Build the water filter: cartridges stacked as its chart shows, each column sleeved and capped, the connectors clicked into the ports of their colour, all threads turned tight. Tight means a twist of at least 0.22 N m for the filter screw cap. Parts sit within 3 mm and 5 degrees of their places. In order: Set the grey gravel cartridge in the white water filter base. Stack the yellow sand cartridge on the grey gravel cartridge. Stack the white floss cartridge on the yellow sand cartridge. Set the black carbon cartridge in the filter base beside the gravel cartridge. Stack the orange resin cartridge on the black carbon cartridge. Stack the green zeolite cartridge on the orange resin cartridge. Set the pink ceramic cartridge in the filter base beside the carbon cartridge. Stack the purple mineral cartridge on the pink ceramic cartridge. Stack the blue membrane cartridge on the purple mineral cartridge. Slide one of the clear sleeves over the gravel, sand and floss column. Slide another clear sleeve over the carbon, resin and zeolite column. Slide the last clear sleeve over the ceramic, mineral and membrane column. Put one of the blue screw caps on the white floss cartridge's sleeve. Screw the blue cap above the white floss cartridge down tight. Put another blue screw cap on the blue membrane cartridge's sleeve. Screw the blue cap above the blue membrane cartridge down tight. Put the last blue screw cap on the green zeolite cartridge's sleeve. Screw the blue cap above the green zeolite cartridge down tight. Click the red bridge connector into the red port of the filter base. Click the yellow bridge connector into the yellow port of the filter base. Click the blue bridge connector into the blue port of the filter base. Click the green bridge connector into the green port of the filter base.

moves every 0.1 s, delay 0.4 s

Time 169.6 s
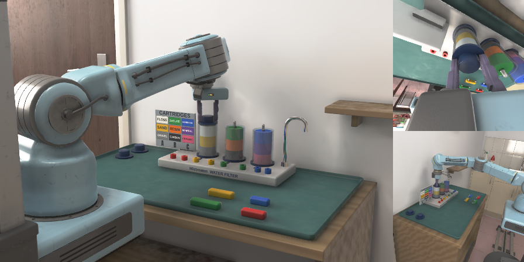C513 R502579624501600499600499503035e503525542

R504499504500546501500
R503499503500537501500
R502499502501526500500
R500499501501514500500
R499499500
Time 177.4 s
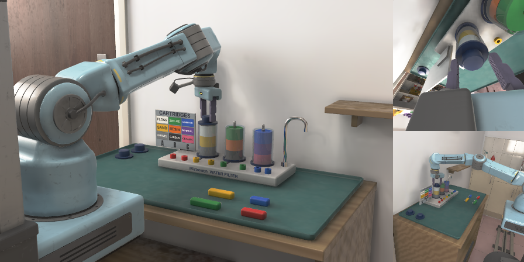C513 R504578629501600500545499411052e493520548

R501500500500508500500
R501500501500510500500
R501500501500510500500
R500499501500507500500
hold
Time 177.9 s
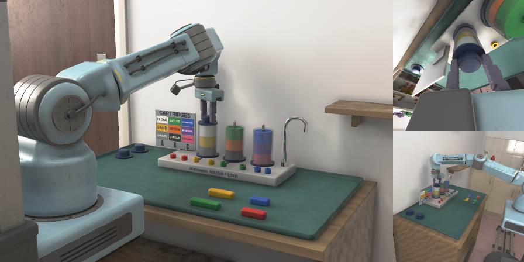C513 R505579627501600499549499413036e495520547

hold
R499499500500501500517
hold
hold
R500500500
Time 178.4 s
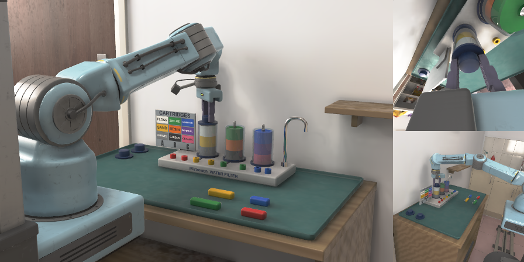C513 R505579627501600499538499407035e495520547

hold
hold
hold
hold
hold
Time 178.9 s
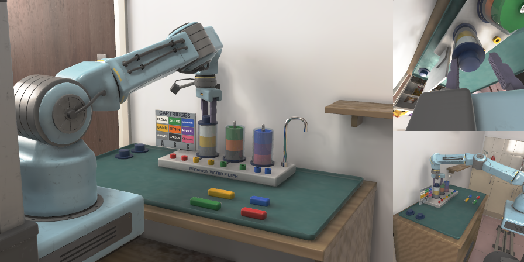C513 R505578627501600499537499407052e495520547

hold
R501500500
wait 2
R499495502
R497489504
R490480504500496500500
R481477502500492500497
R466488501500485500500e498490499
R452504502500479500500
R446513503500476500500
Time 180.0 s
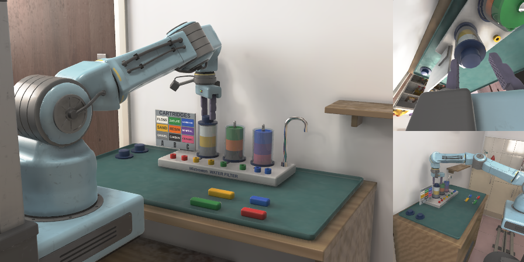C513 R504575629501600499538499407052e493519548

R447513504500476500500
R447515506500475501500
R449517510500476501500
R450519514501475500500
R451522517501475500500
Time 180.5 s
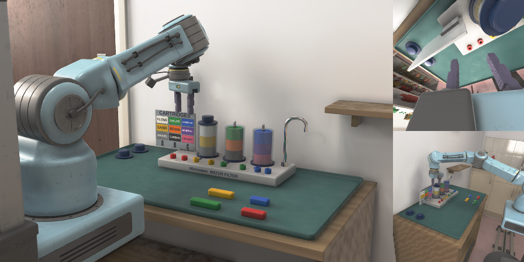C513 R482574630501600500566499425049e491515549

R455523520500476500500
R457525523500476500500
R458526525500476500500
R462526524500477500500
R471526518501482500500
